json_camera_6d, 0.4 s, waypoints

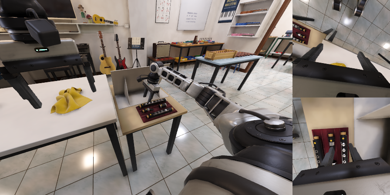R 6 3 640, -24 79 57, -52 -60 61, 46. L -203 -9 252, 0 82 57, -80 34 -50, 110. Base. Camera 461, 0 -82 -57
{"right": {"position": [0.006, 0.003, 0.640], "rotation": [-0.816, 0.151, -0.558, -0.525, -0.597, 0.606], "gripper": 0.046}, "left": {"position": [-0.203, -0.009, 0.252], "rotation": [0.604, 0.451, -0.657, -0.797, 0.342, -0.499], "gripper": 0.110}, "base": [0.000, 0.000, 0.000]}

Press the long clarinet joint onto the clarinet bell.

{"right": {"position": [-0.001, -0.003, 0.658], "rotation": [-0.909, 0.207, -0.361, -0.414, -0.532, 0.738], "gripper": 0.046}, "left": {"position": [-0.203, -0.009, 0.252], "rotation": [0.604, 0.451, -0.657, -0.797, 0.342, -0.498], "gripper": 0.110}, "base": [0.000, 0.000, 0.000]}
